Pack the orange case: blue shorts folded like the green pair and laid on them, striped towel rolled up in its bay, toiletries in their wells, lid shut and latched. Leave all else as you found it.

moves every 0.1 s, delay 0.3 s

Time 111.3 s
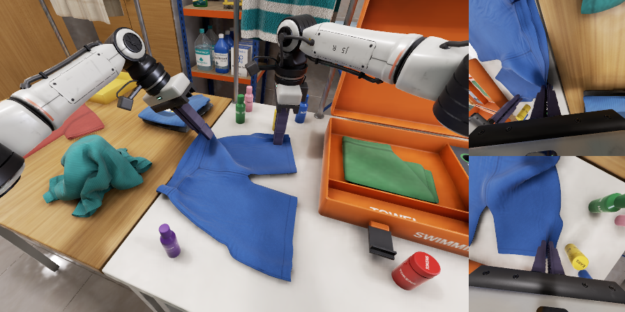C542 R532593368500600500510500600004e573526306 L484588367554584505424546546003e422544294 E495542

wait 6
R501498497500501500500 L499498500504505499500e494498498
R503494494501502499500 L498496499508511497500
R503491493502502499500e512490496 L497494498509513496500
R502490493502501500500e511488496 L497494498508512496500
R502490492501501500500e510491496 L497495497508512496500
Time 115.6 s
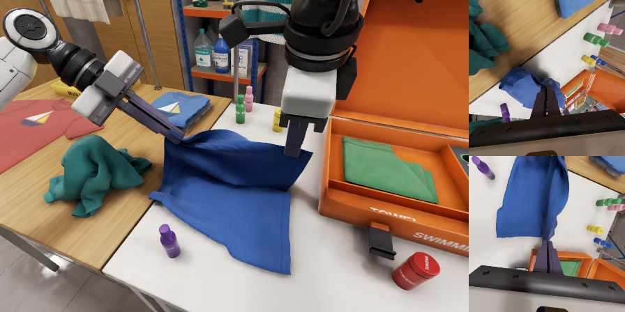C542 R526561320509596525527473592002e594499289 L473569339571570496550453572003e396553280 E495542

R496512488503500499500 L497508491510512504500
R496512487503500499500 L497509491510512504500
R496513487503500498500 L497510491510512504500e495499496
R496513488503500499500 L497510491510512504500
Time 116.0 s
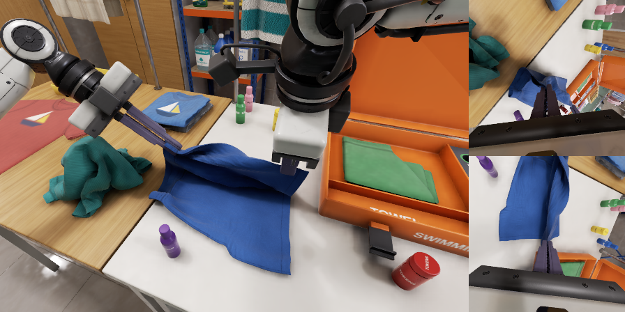C542 R525567315511595530526468591002e592499290 L471573335568573496563444554003e394555278 E495542

R496513488502500499500 L497508491510512504500
R497512488503500499500 L497509491509512504500
R496512488503500499500 L497509492509512504500
R496511489502500499500 L497508492508511504500
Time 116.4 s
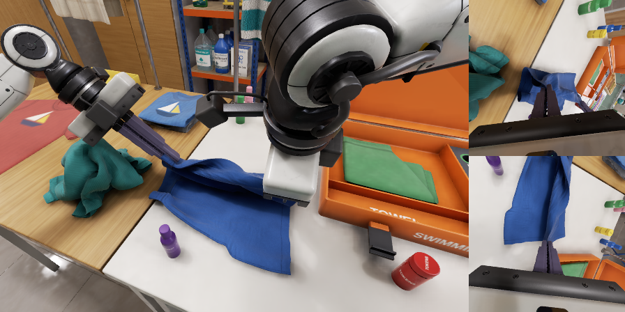C542 R523573309513593535526463589002e588498291 L470577331563578495574442532003e392556276 E495542

R497511489502500499500 L497507493507510505500
R497511489e487496501 L497507493506511505500
R496510489501500499500e485497502 L497506493506511505500
R496509490502500499500e486499503 L497506493506510505500
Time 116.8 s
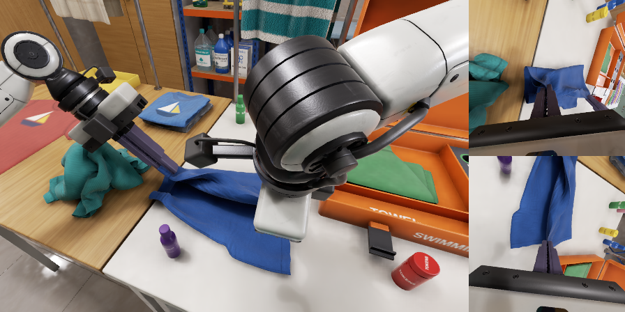C542 R521578304514591539525459588002e583498293 L469581327557582495582443510003e391557275 E495542

R497510490e487500503 L497507493506510505500
R498510490501500500500 L498506493506511505500
R497509491502500500500 L498506494507511505500
R497509491502500499500 L497506495507511505500
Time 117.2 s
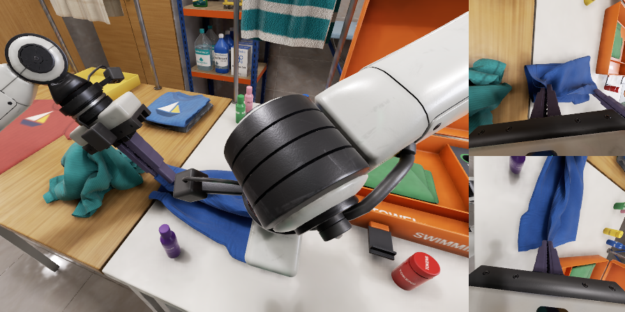C542 R519583300515590541525456586002e576497294 L468584324550587495586450491003e391556275 E495542

R497508491501500499500 L497505495506510504500
R499505495 L499503497503506502500
hold
R500500500 L500500500
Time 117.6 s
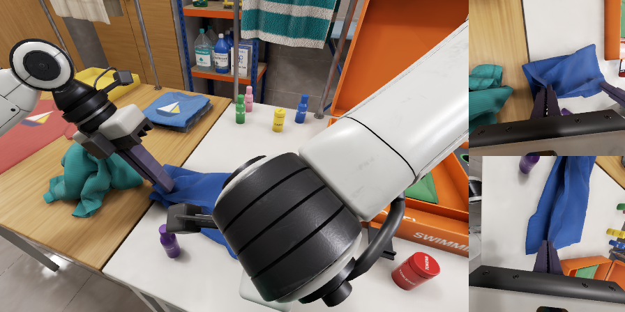C542 R518587295516589544524454585002e570497295 L467587321542591496586458472003e391556275 E495542

hold
R500500500500500500510
R500499500498500501507
R500499500496499501515
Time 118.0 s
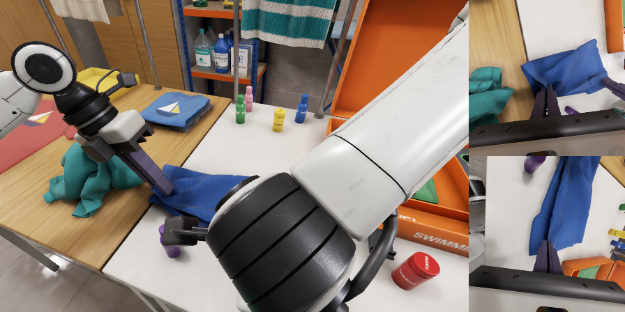C542 R518588294516589544524454585002e568497296 L466588320541591496586461466003e390556275 E495542

R500499500495499501500
R500499499494500502517
R500498499494500502500
R499498500494499502500
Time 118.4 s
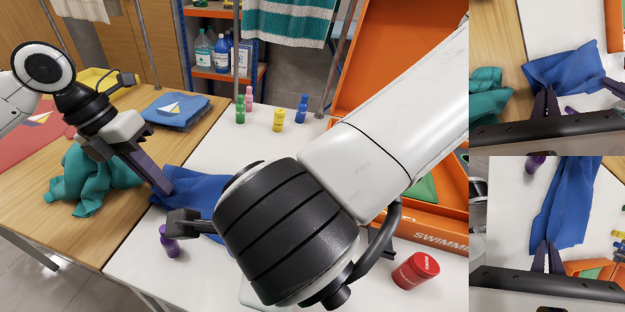C542 R518588294515590540524457587009e570498296 L466588320541591496586461466003e390556274 E495542

R498496503492499502500
R498493505491499503500
R498491505491498503500
R498491505490498503500
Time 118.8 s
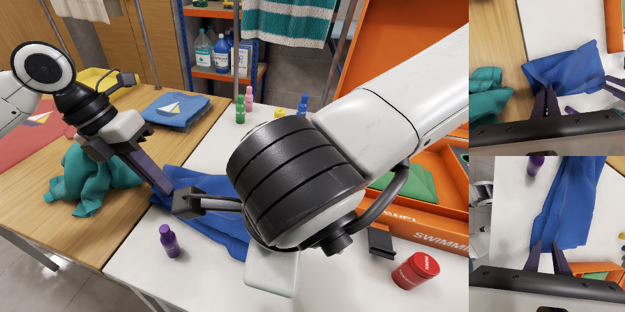C542 R517587294511594531524467591026e577500296 L466588320541591496586461466003e390556275 E495542

R497492506490499503500
R497492506491499503492
R497497507493499503500
R497503508495499502484
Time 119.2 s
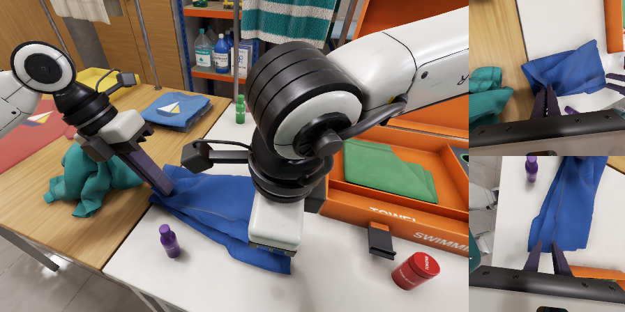C542 R517584296507598518524481595026e585504296 L466588320541591496586461466003e390556275 E495542

R497506509496499501500
R496506509496499501487
R496506509496499502500
R497506508496500502500
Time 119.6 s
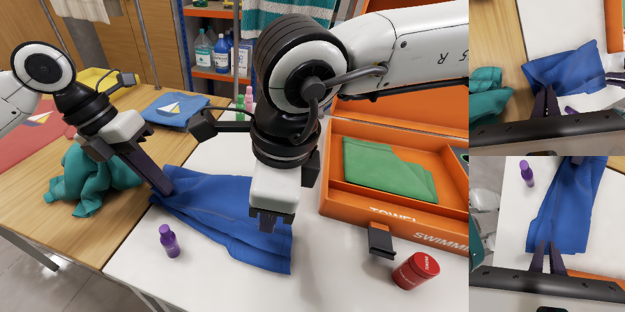C542 R515583300502600506522494597009e588508296 L466588320541591496586461466003e390556274 E495542

R499508505498500501500
R499509501
R500510500
R500510500
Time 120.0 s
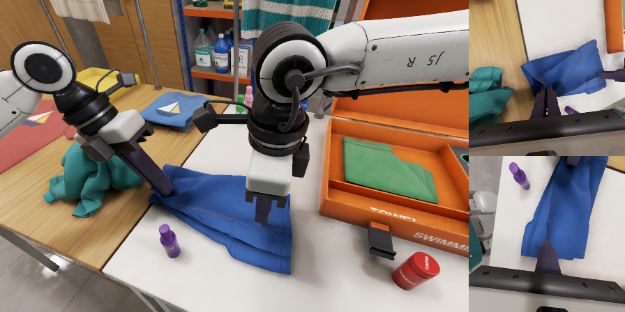C542 R514586303500600500522500598000e588512298 L466588320541591496586461466003e390556274 E495542

R500510500e499502501
R500509499e499502501
R499506496e500499500
R498502493e498499500
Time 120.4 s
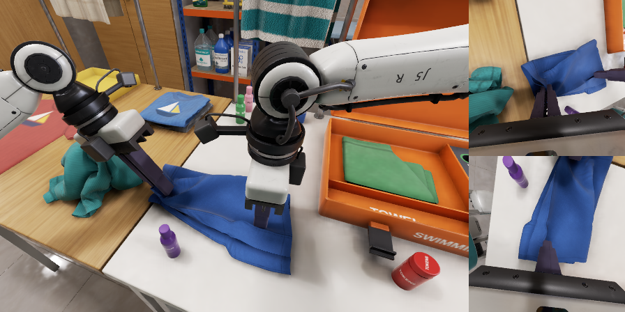C542 R513590303500600500521500598000e588514299 L466588320541591496586461466003e390556275 E495542

R498500492e498498500
R499500492e498499500
R499500492
R498500492
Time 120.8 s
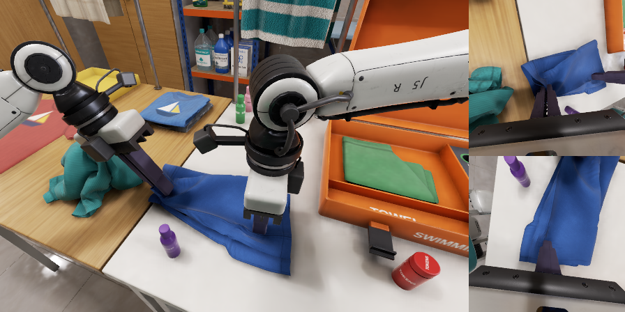C542 R513592302500600500521500598000e587514299 L466588320541591496586461466003e390556275 E495542

R498500491
R498500491
R498500492
R498501492
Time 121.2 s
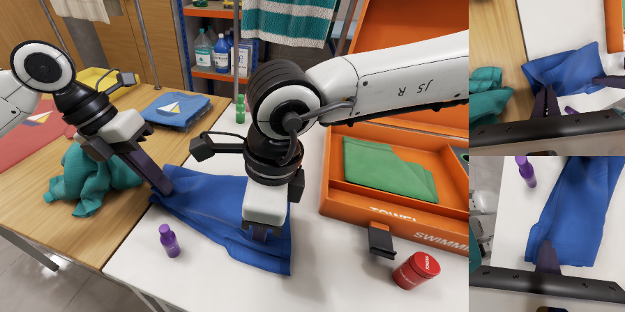C542 R512592298500600500521500598000e587514299 L466587320541591496586461466003e390556275 E495542

R498501492
R498500492
R499500491
R499500491
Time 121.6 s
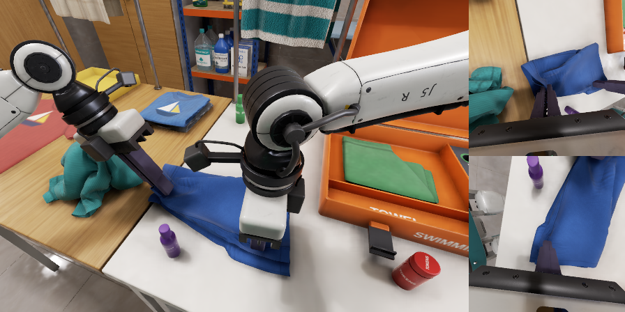C542 R512592294500600500521500598000e586513299 L466587320541591496586461466003e390556275 E495542

R498500492
R498501492
R498501491
R498499492
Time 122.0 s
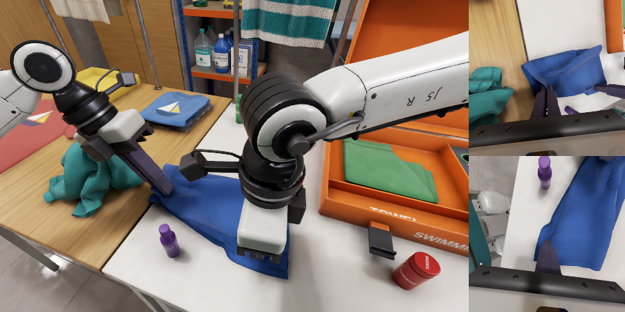C542 R511592290500600500522500598000e585512299 L466587320541591496586461466003e390556275 E495542

R499492494
R500484497
R500481498
R501481499500500500510
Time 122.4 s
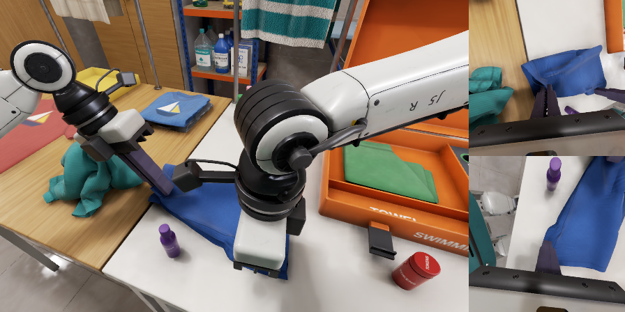C542 R510592287500600500521500598000e583512300 L466587320541591496586461466003e390556275 E495542

R508481501500502500507
R514481504500504500510
R517481505499504500500e519492489
R517481505499504500505
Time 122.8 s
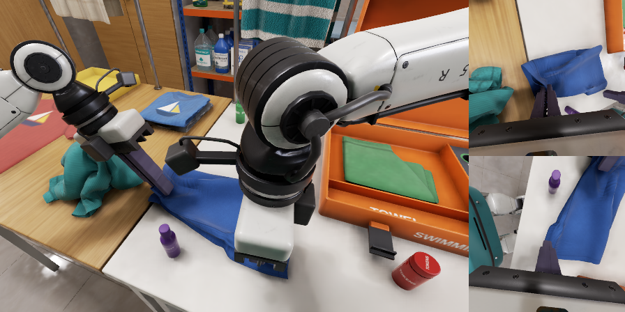C542 R510584286500600500521500598000e584508298 L466587320541591496586461466003e390556275 E495542

R517481505500505499500
R517481505500505499505
R517481505500505500500
R516482504500504500500
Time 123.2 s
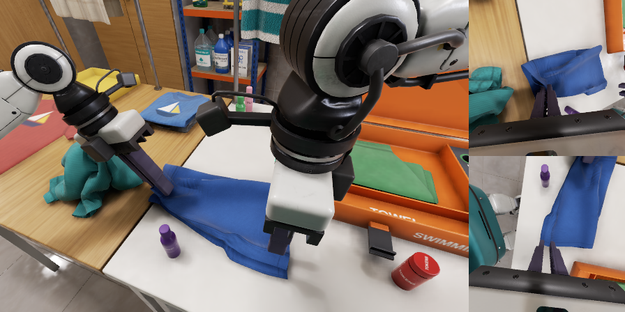C542 R518575288499600500528500596015e592506293 L466588320541591496586461466003e390556275 E495542

R509489502
hold
R500500501500500499500
hold
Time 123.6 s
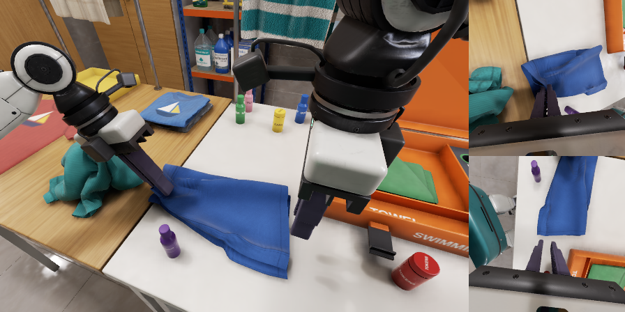C542 R525567290499600500535500594020e600504288 L466588320541591496586461466003e390556275 E495542

L500500500500500501513
hold
L499499500500500500529
L499498500
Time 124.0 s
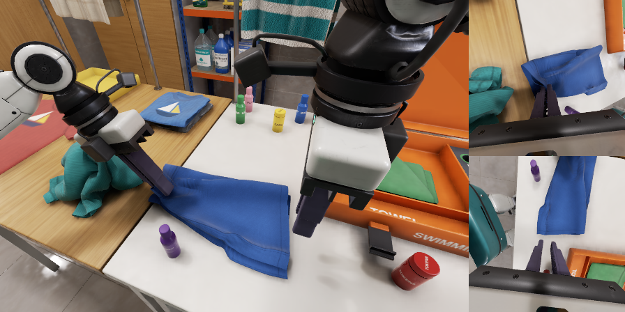C542 R525567290500600500535500594020e600504288 L466588320540591496586461466003e390556275 E495542

L499498500500500500521
L499497500
L498496500
L497494501499498501500
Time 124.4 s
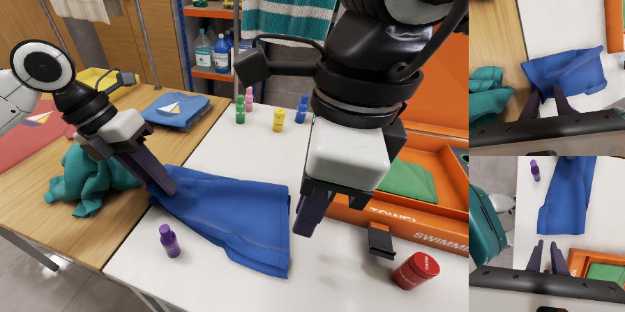C542 R525567290500600500535500594020e600504288 L466587320540592496586461467043e390556275 E495542

L496491501498495502500
L496489502497494503500
L495487503497494503504
L495489504497495503500
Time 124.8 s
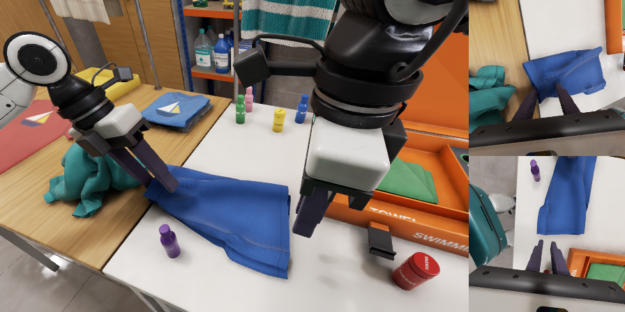C542 R525567290500600500535500594020e600504288 L465585321539592496587462469048e390555275 E495542

L496492504497495503500
L497496504
L498499505499499501500
L498501506
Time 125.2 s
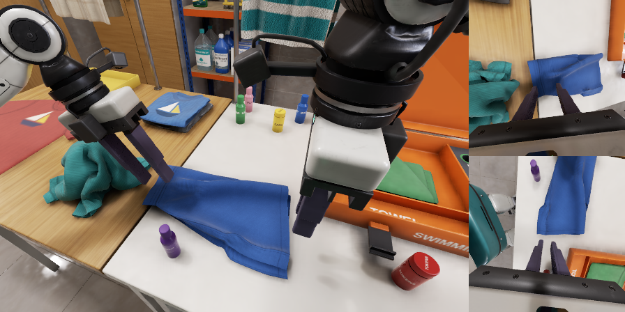C542 R525567290500600500535500594020e600504288 L463580322535593495591464479050e392551277 E495542

L499500507
L500500509
L501500509
L501500505
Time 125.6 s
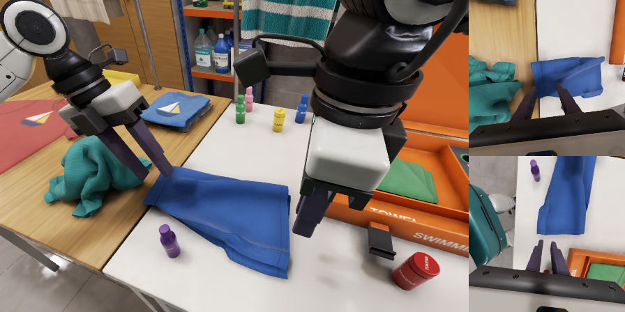C542 R525567290500600500535500594020e600504288 L462579324534594494592465481052e393550279 E495542

hold
hold
R490501511501500503503 L498499501500500499503
R479501522502499505507 L497499501500500499504
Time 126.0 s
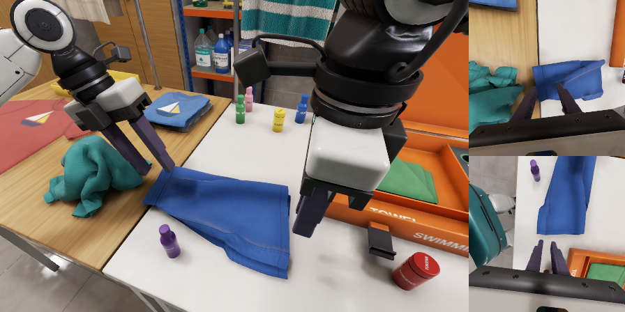C542 R525567290500600500535500594020e600504288 L462579327534594494592465481052e395549280 E495542

R475502524502498506500 L496499501
R476503523503498507508 L496499501500500499506
R477503523503498507500 L496499501
R477503523503498506504e492503506 L496499500500500499500
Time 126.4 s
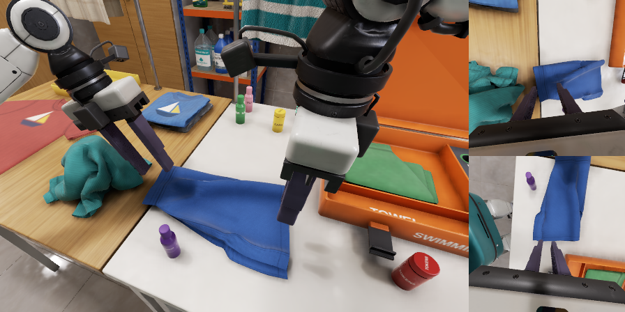C542 R519567296495600502534500594027e598505290 L461579327535594494592465481056e395549280 E495542

R478504522503498506500 L496499500
R479504522504498507503 L496499501499500499504
R480504521504498507500 L496499501
R480505520503498507503 L496499501
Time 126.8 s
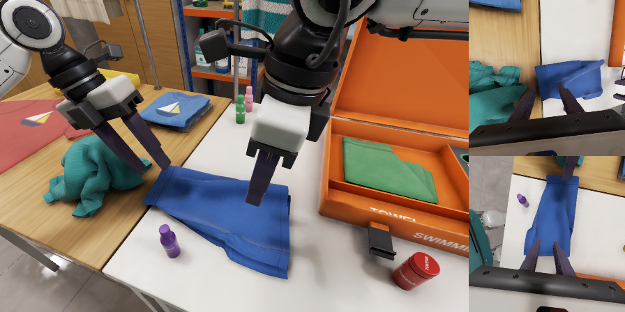C542 R510568305487599505531500595033e593507294 L460578328536593494591463481058e394549279 E495542

R480505519503499507500
R481505519503499506500
R482506518503498505500
R483507518502498505500
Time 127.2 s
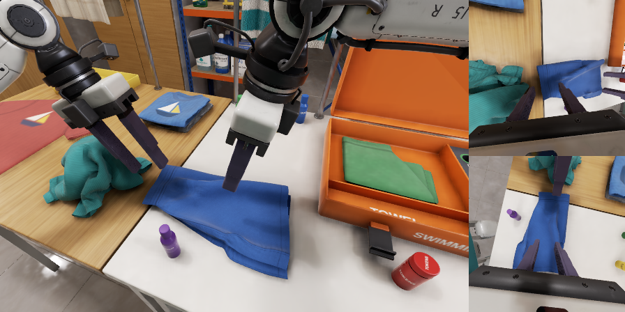C542 R500571316475597509528498596039e591511297 L458578328537593494591462481062e393549279 E495542

R483508519502499505500
R483509520503499505500
R483510519503499504500
R484511517502499504500
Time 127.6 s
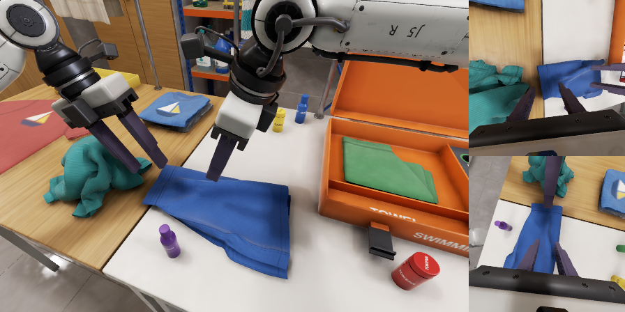C542 R493573323469594511526497597039e587515299 L458578328537593494591462481062e393549279 E495542

R485511515502499504500
R487511514503499505500
R490511510503499505500
R492510507502499504500
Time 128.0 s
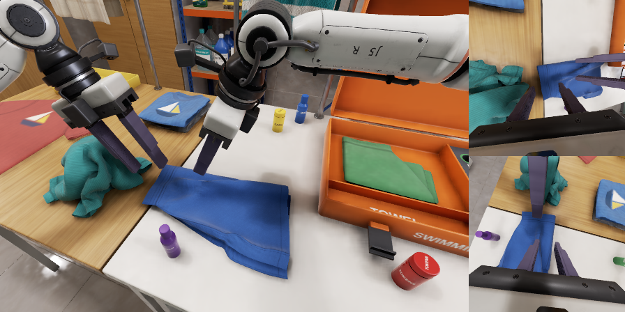C542 R485578331463592513524496597039e583519302 L458578328537593494591462481062e393549279 E495542

R494510504
R495510502e497502501
R496510501
R497510501
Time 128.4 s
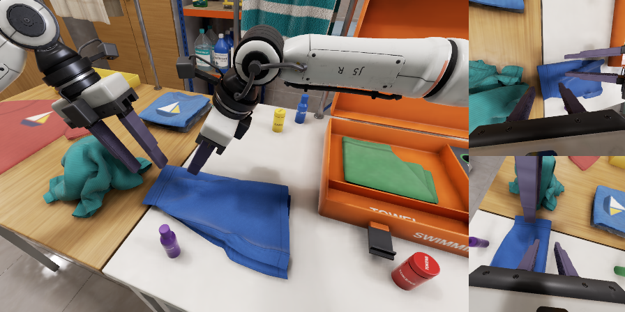C542 R480583336456588516523494597039e581524303 L458578328537593494591462481062e393549279 E495542

R498510501
R498509501
R499510501
R499510500
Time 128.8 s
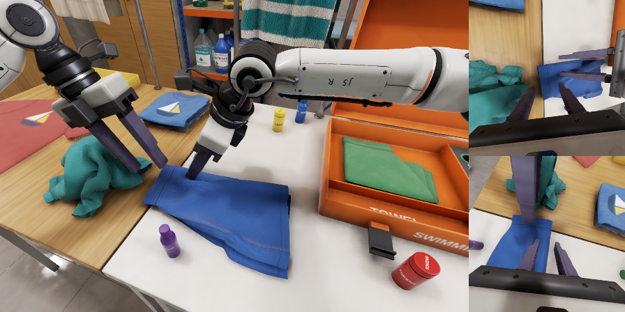C542 R478588337456588516523494597039e580525304 L458578328537593494591462481062e393549279 E495542

R499506500
hold
hold
hold
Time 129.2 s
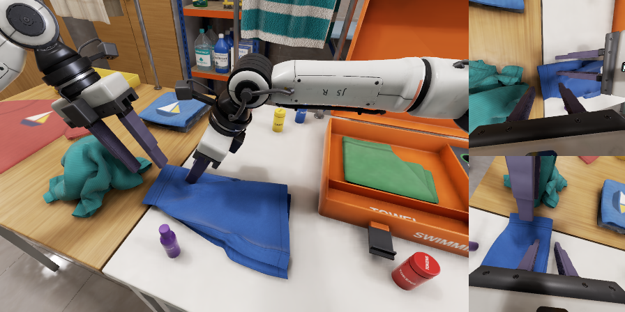C542 R478591337456588516523494597039e579528305 L458578328537593494591462481062e393549279 E495542

R500502499500500500495
R500502498500500500491
R500502497
R499502497500500500486
R499502497
R500501498500500500490
R500501498
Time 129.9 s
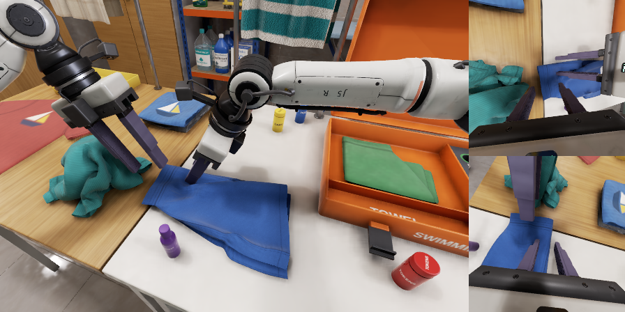C542 R478591337456588516523494597038e580528305 L458578328537593494591462481062e393549279 E495542

R500501498500500500497
R499501498
R499502498500500499496
R500502497
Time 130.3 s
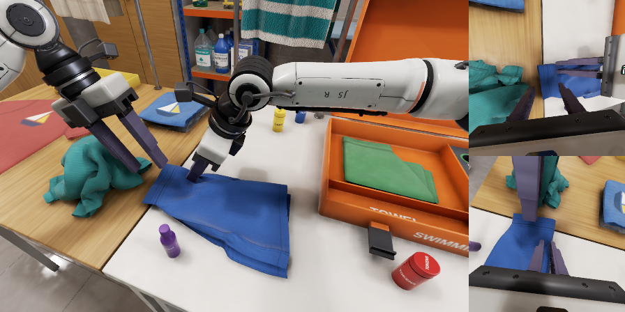C542 R477591336455588516523494597016e580528305 L458578328537593494591462481062e393549279 E495542

R500501497500500500497
R500501497
R499501497
R499501497
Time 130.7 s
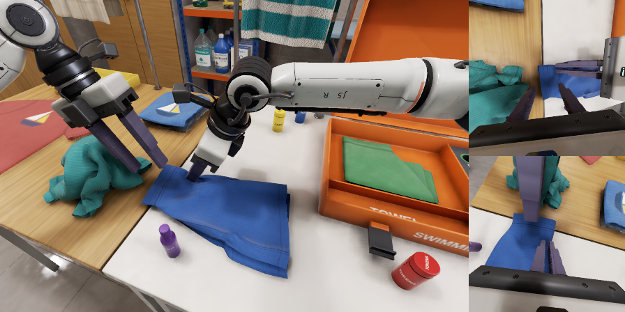C542 R477592335456588516523493597009e579527305 L458578328537593494591462481062e393549279 E495542

R499501497
hold
R500501498
hold
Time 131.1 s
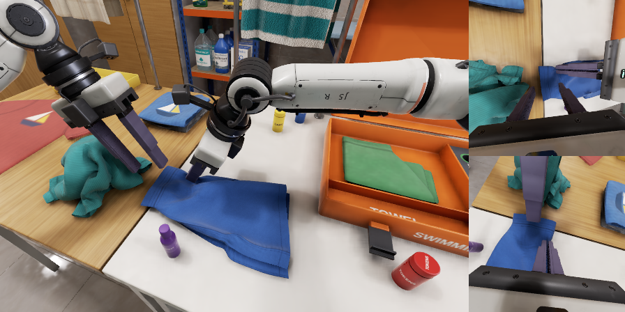C542 R477592334456588517523493597004e580527304 L458578328537593494591462481062e393549279 E495542

hold
hold
R500496499500500501500
R501491498501500503500
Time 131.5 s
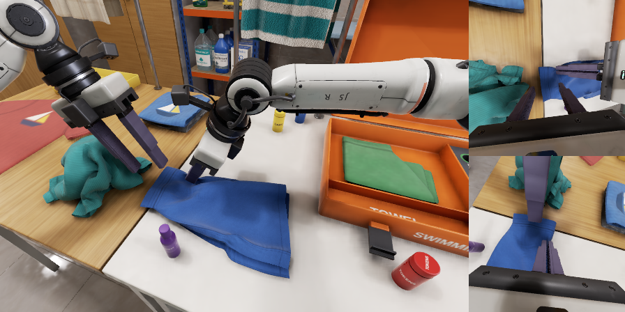C542 R477592334456588517523493597004e580527304 L458578328537593494591462481062e393549279 E495542

R501489499501500503500
R501489499501500503500
R501488499501500503500
R501488499501500504500
R500488498501500504500
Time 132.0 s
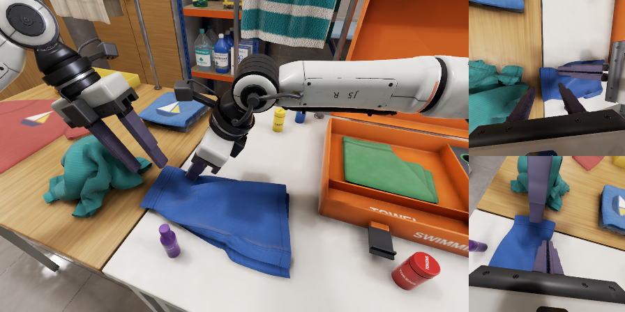C542 R477588333453586518523493597004e582527304 L458578328537593494591462481062e393549279 E495542

R501489499501500503500
R501489499501500503500
R500489499501500503500
R500493500501500502500
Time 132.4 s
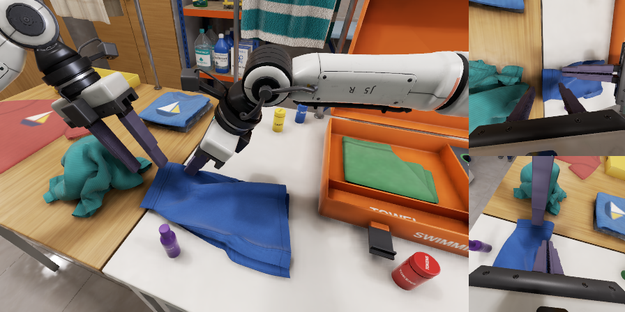C542 R477584332449584519524493597004e586526303 L458578328537593494591462481062e393549279 E495542

hold
R500500500
hold
hold
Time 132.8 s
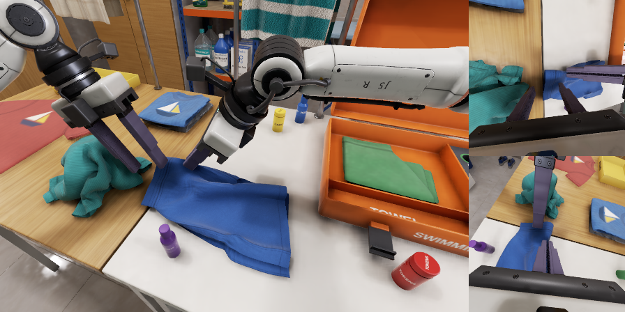C542 R478579332445581521524492597004e588525302 L458578328537593494591462481062e393549279 E495542

R501498500501500501500 L499501501498501498500
R502495501501500503500 L498502502496503496500
R502494502501500503500 L498502502495503496500e502497502
R503494502501500503500 L498502502495503496503
R503494501501500503500 L498501502495503496500
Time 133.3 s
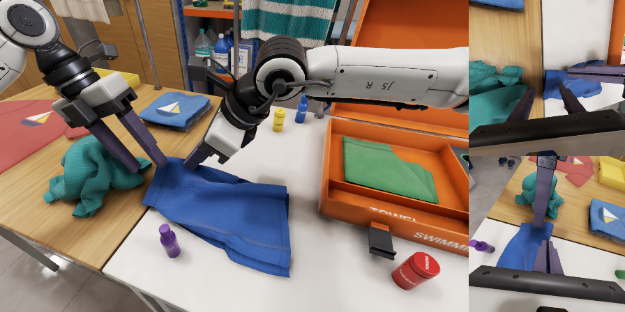C542 R478578332444580521524491597004e589525301 L457578329539592491590460481062e393549279 E495542

R502495501501500503500 L498502502495503496500
R502494501501500503500 L497502502495503497500
R502494501501500503500 L498502502495503497500
R503495501501500503500 L498501502495503497500
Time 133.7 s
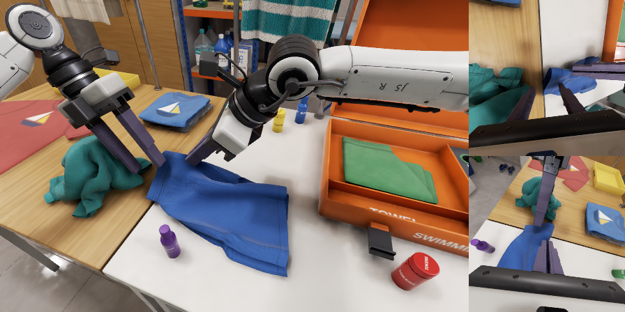C542 R479576333441577522525491597004e592526300 L457579329544588483586454480062e395549280 E495542

R503495501501500503500 L497502502495503496500
R502494501501500503500 L498502502496503496500e506496506
R502495501501500502500 L498502502496503497500
L498501502
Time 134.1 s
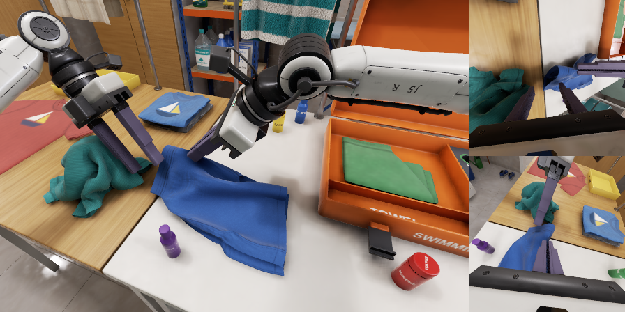C542 R480574333437574524525491596004e595527299 L455580330547584474583448480065e398549282 E495542

R500499500
L499500500500500500500
R500499500
hold
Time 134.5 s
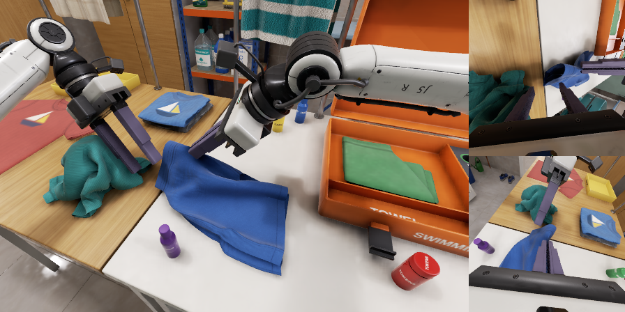C542 R481572333435572524525490596004e597527298 L455580331550580467579442480065e401548284 E495542

L501499500499499501500
L501496501497494503500e498492500
L501493503494488505500e497487500
Re501497499 L500492503493485507500e498487500
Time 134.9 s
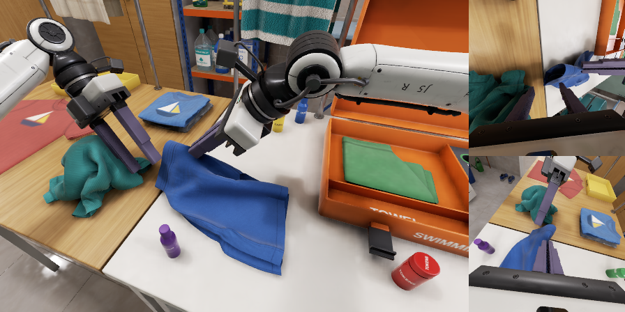C542 R481572333435572524525490596004e597527298 L454580331550580467579442480065e401548284 E495542

L500492504493485507500e499489500
L501492503493485507500
L501493503493485507500
L501493503493485507500e500489500
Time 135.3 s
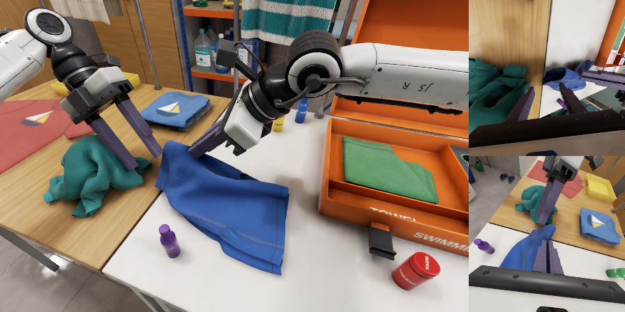C542 R481571333435572524525490596004e597527298 L455577332549582469586449500065e400544285 E495542

L500494503493485507503e498486500
L500495503493485506500e500490500
L501496503493485506500e501493500
L501496503493485507500
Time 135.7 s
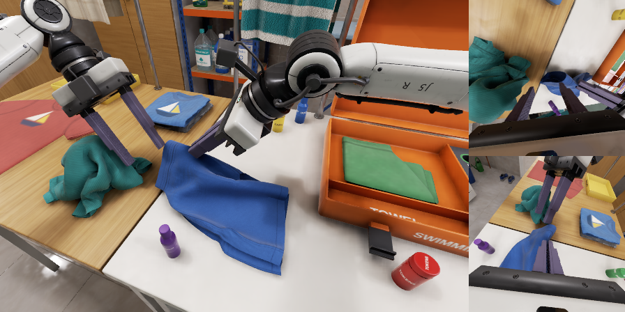C542 R481572334435572524525490596004e597527298 L455574334547583471588460526065e400540285 E495542

L500496503493486507500
L500498503493486507500
L501499502493485506500
L501499502493486505500
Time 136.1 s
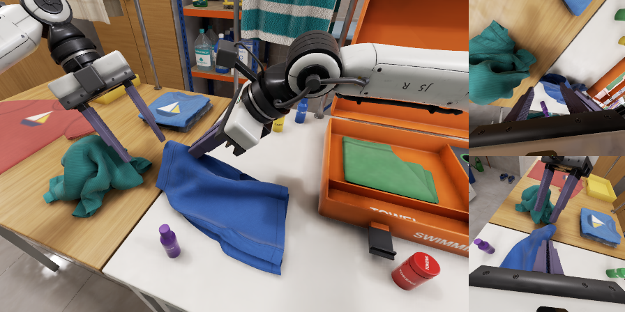C542 R481572333435572524525490596004e597527298 L455572335545585472582473550068e401535285 E495542

L501500502492486503500
L502500502491486502500
L503500502491486502500
L503499502491486502500
